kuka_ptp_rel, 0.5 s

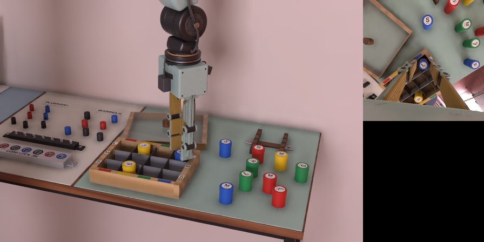R joints -42 45 118 0 17 8, 526 451 67, 0 0 -100, 57 -82 0, 50. Torso joints 166. Base. Camera 677 -787 740, -11 89 -43, 99 13 2

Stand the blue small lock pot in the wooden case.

PTP_REL {A1 0.41, A2 0.20, A3 -8.01, A4 0.14, A5 7.84, A6 -0.55}
